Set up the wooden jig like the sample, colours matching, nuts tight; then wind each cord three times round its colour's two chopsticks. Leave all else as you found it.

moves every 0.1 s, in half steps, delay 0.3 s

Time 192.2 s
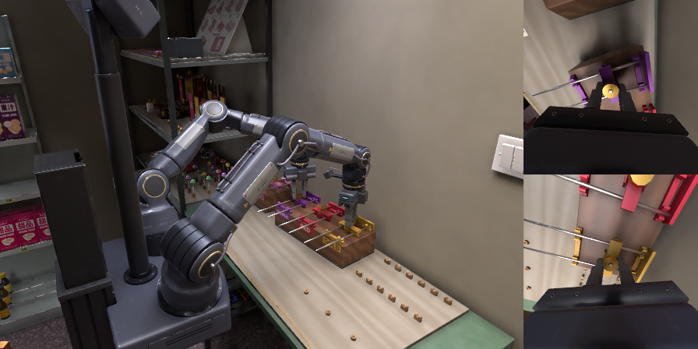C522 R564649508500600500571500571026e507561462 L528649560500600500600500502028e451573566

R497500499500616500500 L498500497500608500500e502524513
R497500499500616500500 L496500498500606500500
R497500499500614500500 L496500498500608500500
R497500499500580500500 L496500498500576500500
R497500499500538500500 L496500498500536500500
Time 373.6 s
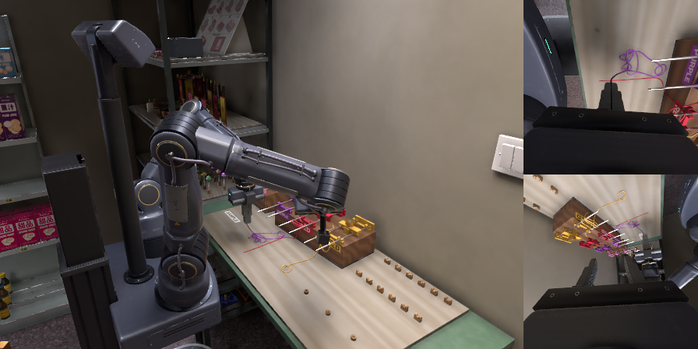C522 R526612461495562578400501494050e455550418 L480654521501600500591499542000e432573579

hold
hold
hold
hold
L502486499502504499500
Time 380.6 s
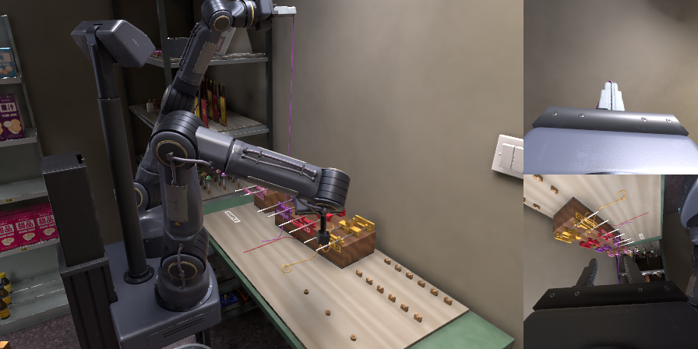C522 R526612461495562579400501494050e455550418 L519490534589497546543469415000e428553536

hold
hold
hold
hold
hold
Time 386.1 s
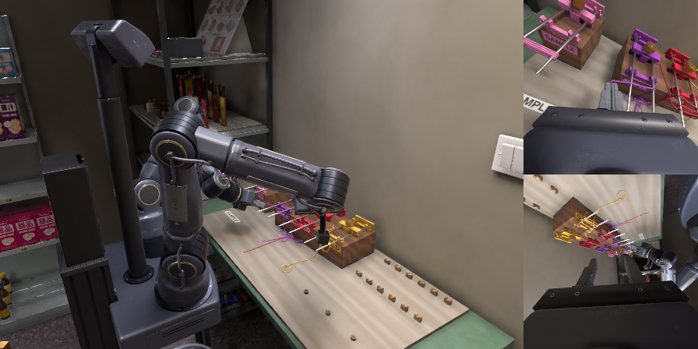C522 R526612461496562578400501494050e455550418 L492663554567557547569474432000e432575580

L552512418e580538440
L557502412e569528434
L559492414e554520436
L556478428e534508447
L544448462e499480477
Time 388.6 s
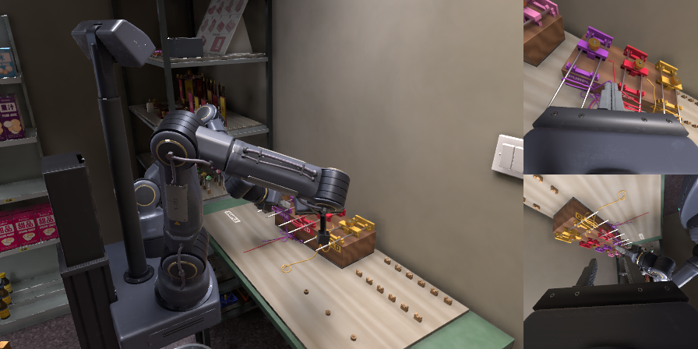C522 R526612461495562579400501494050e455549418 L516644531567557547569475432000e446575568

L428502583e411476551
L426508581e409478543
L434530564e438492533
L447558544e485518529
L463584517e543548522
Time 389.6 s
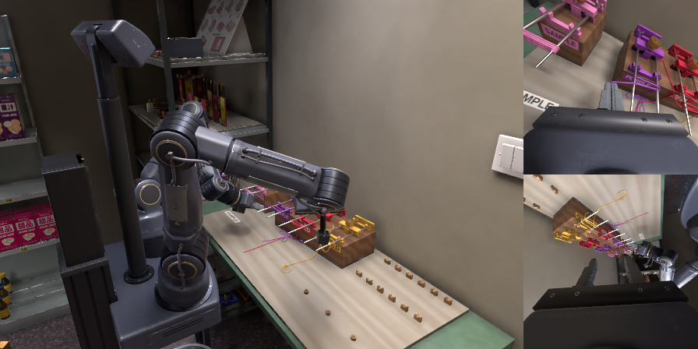C522 R526612461496562578400501494050e455550418 L492665553567558547569474432000e437582584

L561500410e573528429
L559496411e561522429
L551476431e534504447
L543450456500500500500e506482470
L530420488e475458498
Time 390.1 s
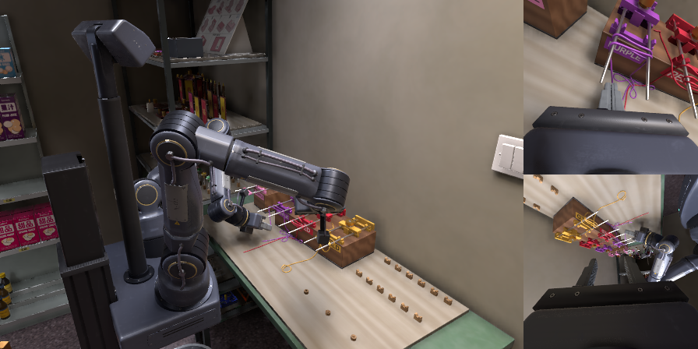C522 R526612461496562578400501494050e455550418 L503670535567557547569474433000e458592569

L522402507e453444516
L509400528e439442530
L491418542e431450538
L466446561e422458549
L443476578e412466555
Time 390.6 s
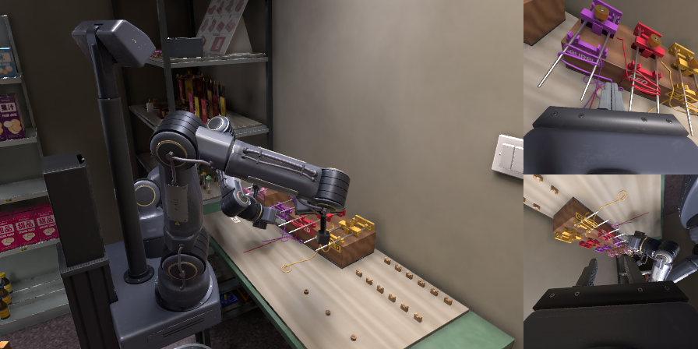C522 R526612461495562579400501494050e455549418 L512653529567558547569475433000e451582568

L431496588e404470558
L430508586e404476551
L438532566e437496539
L450560544e484522530
L466586517e541550523
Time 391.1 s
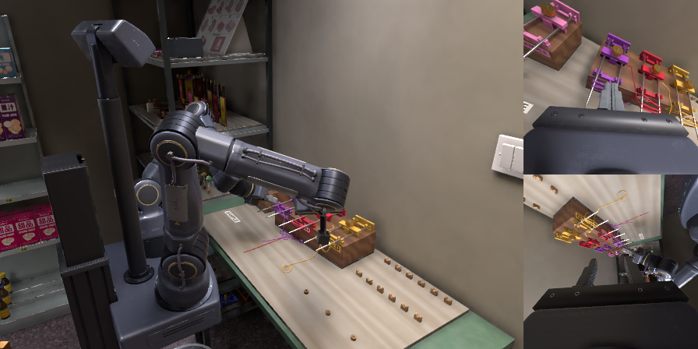C522 R526612461495562579400501494050e455549418 L501644546567557547569474432000e428573581

L479598497e578572514
L496590476e595578495
L512570459e596572478
L532538436e592552454
L549514418e586538437
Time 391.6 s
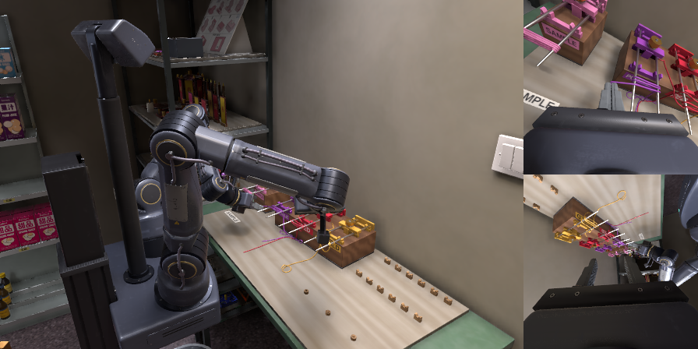C522 R526612461496562578400501494050e455550418 L492663553567558547569474433000e438585586

L559502407e576528426
L560500406e567524423
L560500406e560526420
L562498405e553524420
L559498411e544522424
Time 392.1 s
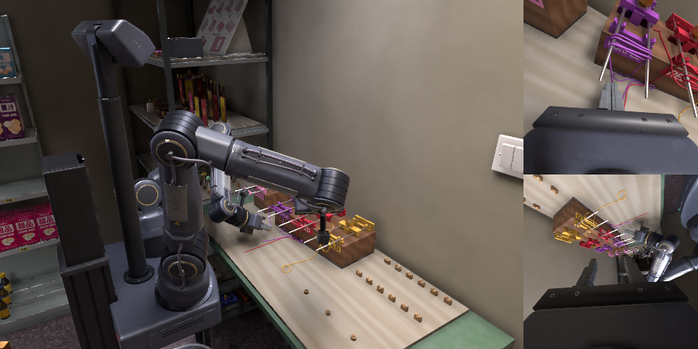C522 R526612461496562578400501494050e455550418 L503670535567557547569475433000e459596571

L554498417e536520427
L539500439e524516446
L520498468
L492498510
L471496543
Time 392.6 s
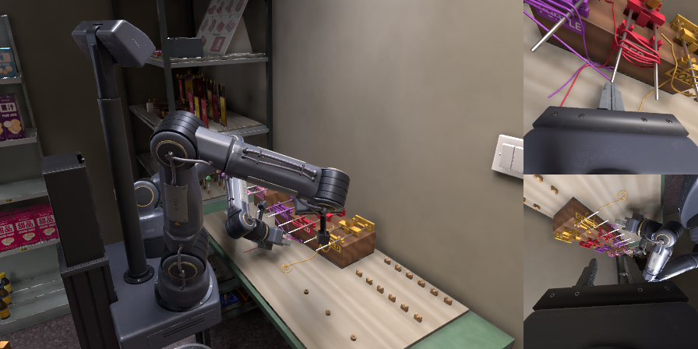C522 R526612461496562578400501494050e455550418 L519671511567557548570475433000e470601552

L453494571e470482565
L448488582e462480573
L462462570e453464564
L486434548e450450547
L507412529e448444534
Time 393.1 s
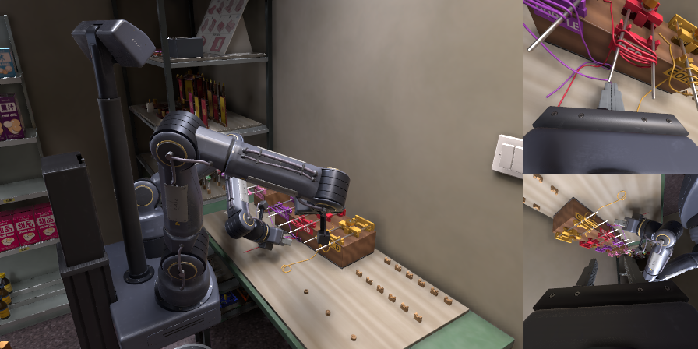C522 R526612461495562579400501494050e455550418 L512670522567557547569474433000e465598562

L523408524498500504500e449448528
L541428530494500509500e456466531
L559458543490498514500e468490535
L569490551488498518500e483512533
L572502551486500519500e492522529
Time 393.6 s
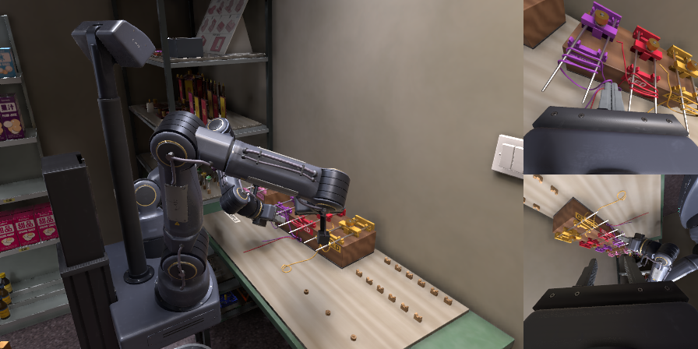C522 R526612461495562579400501494050e455549418 L513652530566559546569475433000e452585572

L570508550486502519500e503528522
L567508547486500519500e510530515
L551506538490500514500e510526508
L535504528494500509500
L515500512498502504500
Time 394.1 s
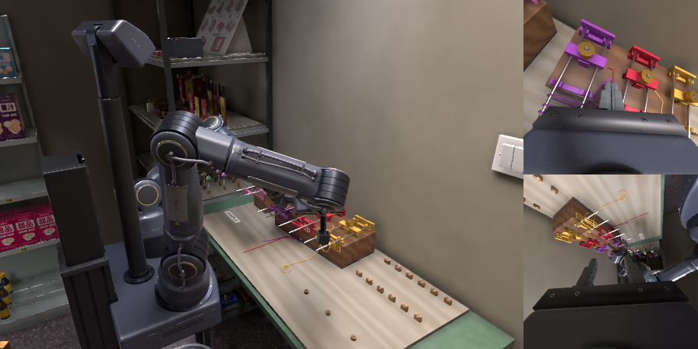C522 R526612461495562578400501494050e455549418 L531650542555574539574479436000e450590578

L505498504498500501500
hold
hold
hold
hold
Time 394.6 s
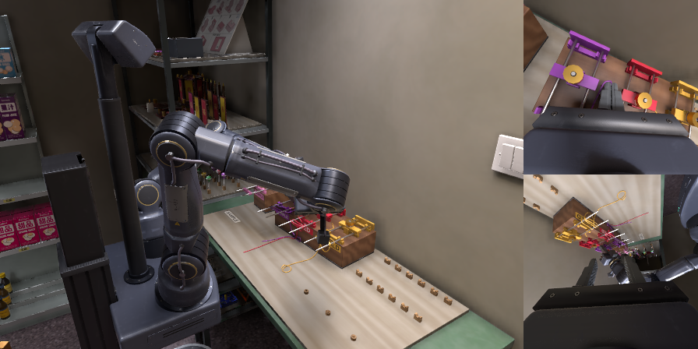C522 R526612461495562578400501494050e455550418 L538651547550579535575481437000e451593579

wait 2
L499500503498502504500
L503500505495504510500
L511504510488508522500
L516506513484512530500
L519508519481514534500
L518508517480516532500
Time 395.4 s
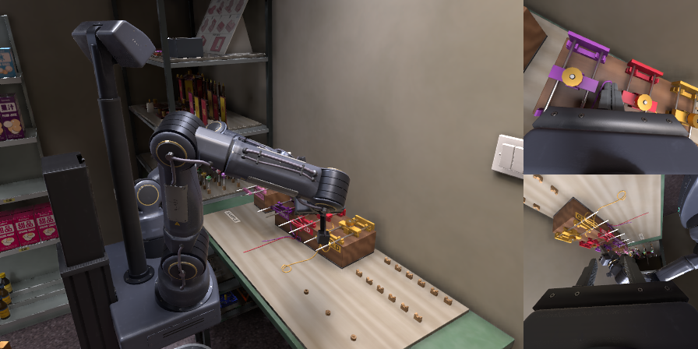C522 R526612461495562579400501494050e455550418 L539652548545584531574484435000e452594579

L513506513484512523500
L507502507490508514522
L502498503
L501498502499502503500
L498500501500500500500
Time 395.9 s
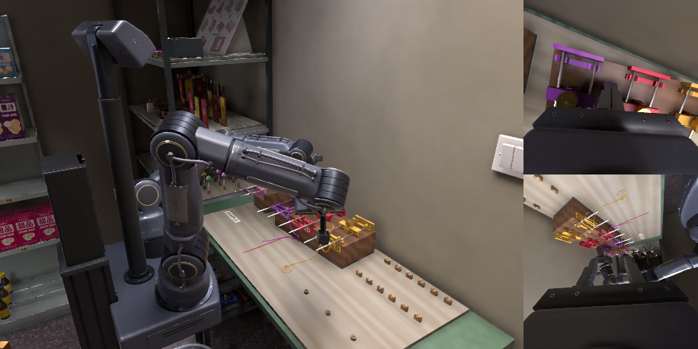C522 R526612461496562578400501494050e455550418 L543654551526596513570491429000e457601577

Le502508503
hold
hold
hold
L498496501
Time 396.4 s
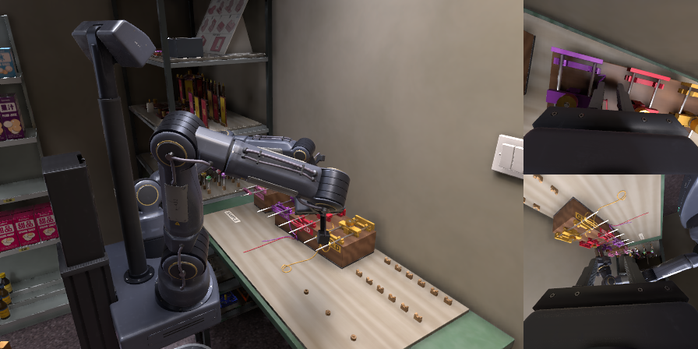C522 R526612461495562579400501494050e455549418 L544654552525596513570491429023e458602577

L497488499
L494478499
L493464497
L493454497
L493458497
L493470497
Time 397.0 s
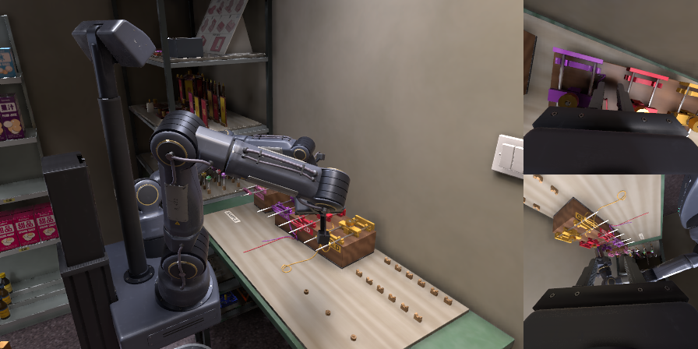C522 R526612461495562578400501494050e455550418 L543650551525596513570491429023e457600576

L494486499
hold
hold
hold
L494486499502498499518
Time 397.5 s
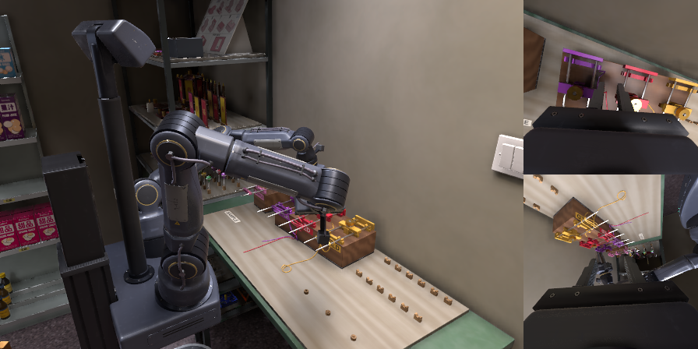C522 R526612461495562578400501494050e455550418 L543644551525596513570491429023e457597575

L488470496
L476446489503494493500e484474501
L462430482505492492540e474464505
L437428477505492492538e460454512
L415438472502492496500e448450519
L398458471501492497500e440454525
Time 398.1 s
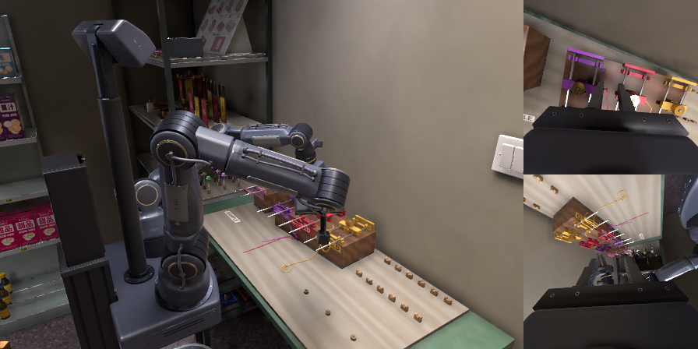C522 R526612461495562579400501494050e455550418 L540637549527595515572491431040e454592575

L388466468500492500500e437456524
L383474467e435458521
L386476467498494501500e437460517
L391476468498494501500e438462512
L402478473499494503500e447466506
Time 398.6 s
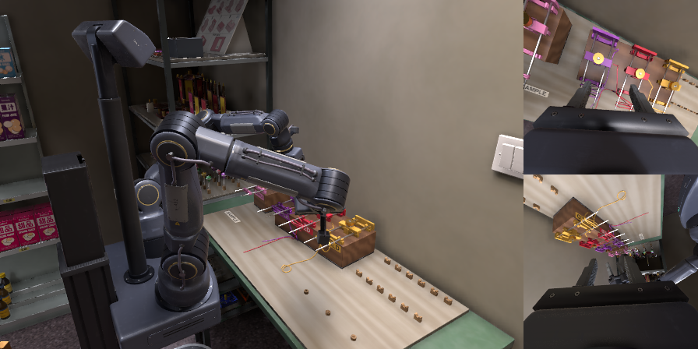C522 R526612461495562579400501494050e455550418 L517624542529594519576490436071e438579580

L428484480499496503500e461476502
L454490487e474486500
L477496494e488496500
hold
hold
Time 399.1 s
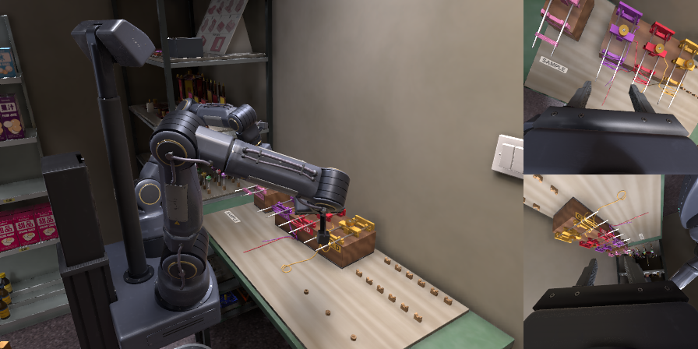C522 R526612461495562579400501494050e455550418 L494619535528594520578490439071e426572582

hold
hold
hold
hold
hold
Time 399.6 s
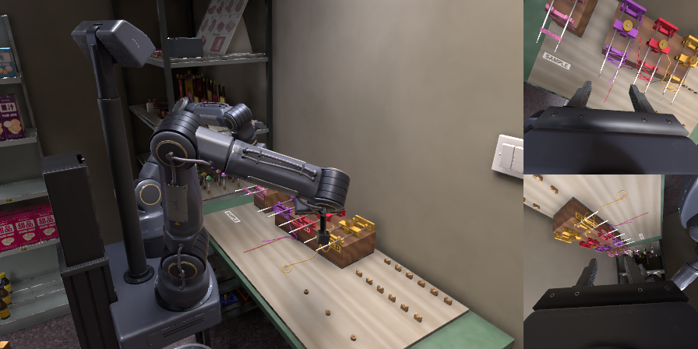C522 R526612461495562578400501494050e455550418 L492619534527594520578490439071e425572582

hold
hold
hold
hold
hold
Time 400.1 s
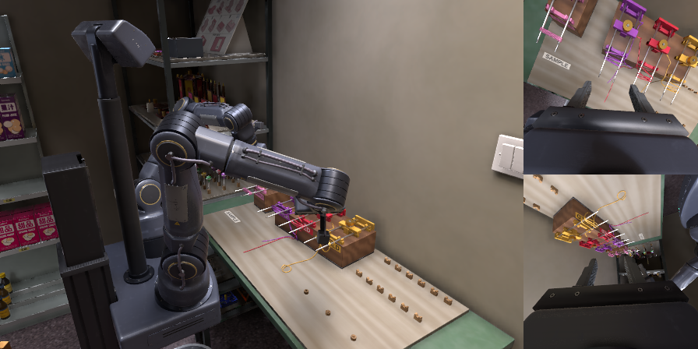C522 R526612461495562578400501494050e455550418 L492619534527594520578490439071e425572582

hold
hold
hold
hold
hold
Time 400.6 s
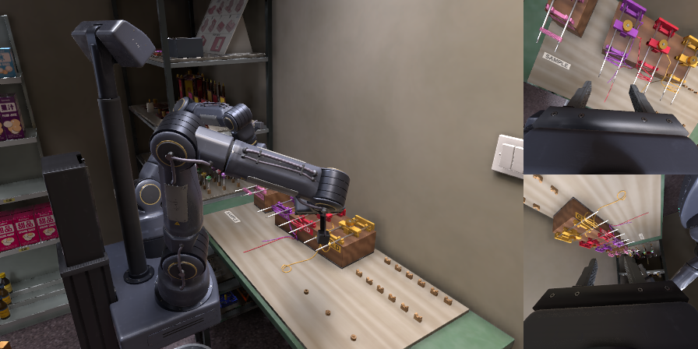C522 R526612461495562578400501494050e455550418 L492619534527594520578490439071e425572582

done
